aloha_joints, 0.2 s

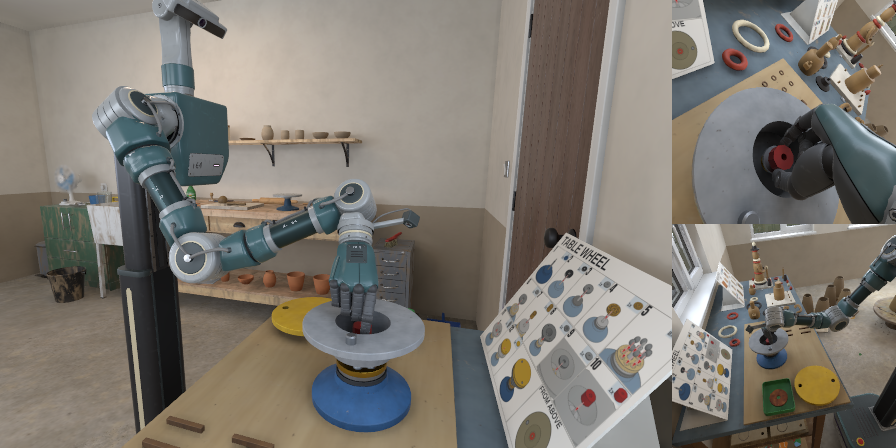R joints 32 6 -15 84 -25 -109 75, 590 -224 138, -1 0 -100, 25 -97 0, 15, tips 9 28 124, 16 71 125, 7 45 63, -10 43 56, -22 42 51. Torso joints 799. Base. Camera 701 -738 400, -29 94 -17, 95 30 1
[0.559, 0.113, -0.255, 1.474, -0.442, -1.907, 1.314, 0.16, 0.009, 0.028, 0.124, 0.016, 0.071, 0.125, 0.007, 0.045, 0.063, -0.010, 0.043, 0.056, -0.022, 0.042, 0.051, 0.799, 0.000, 0.000, 0.000]

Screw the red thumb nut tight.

[0.559, 0.111, -0.255, 1.474, -0.445, -1.909, 1.315, 0.17, 0.011, 0.028, 0.123, 0.016, 0.074, 0.125, 0.007, 0.044, 0.063, -0.010, 0.044, 0.055, -0.021, 0.042, 0.051, 0.799, 0.000, 0.000, 0.000]
